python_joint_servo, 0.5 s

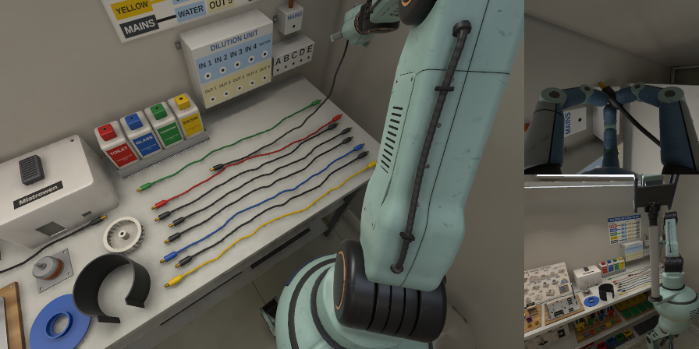R joints 42 28 95 -92 -9 -83, 548 -458 272, 66 -44 -61, -44 43 -79, 13, tips 0 -14 129, 15 7 131, -13 5 131. Torso joints 307. Base. Head -32 58. Camera 27 174 695, 45 -28 -85, -53 -85 0
arm.servo_j([0.737, 0.483, 1.666, -1.614, -0.157, -1.451])
arm.gripper.move(0.013)
arm.move_thumb(0.000, -0.014, 0.129)
arm.move_index(0.015, 0.007, 0.131)
arm.move_middle(-0.013, 0.005, 0.131)
torso.move(0.307)
base.move(0.000, 0.000, 0.000)
head.move(-0.557, 1.011)

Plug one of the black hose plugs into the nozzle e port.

arm.servo_j([0.781, 0.738, 1.463, -1.768, -0.488, -1.666])
arm.gripper.move(0.001)
arm.move_thumb(0.000, -0.012, 0.129)
arm.move_index(0.005, 0.004, 0.125)
arm.move_middle(-0.003, 0.004, 0.125)
